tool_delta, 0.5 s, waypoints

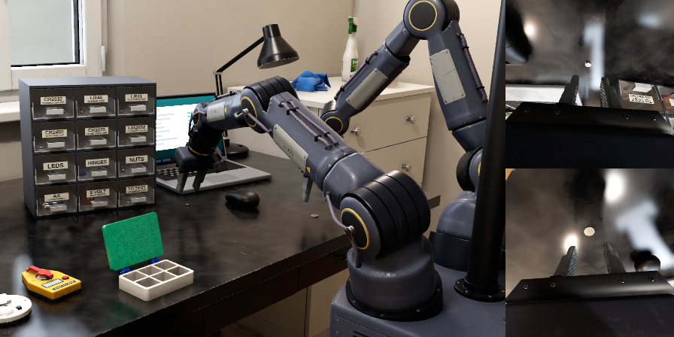R 176 463 1571, -11 94 32, -95 -1 -31, 45. L -146 460 1604, -27 87 41, -83 0 -55, 36. Camera 516, 1 25 97, 100 -4 0

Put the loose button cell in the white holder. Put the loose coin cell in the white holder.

R500500499500500500500 L494494506500498501500
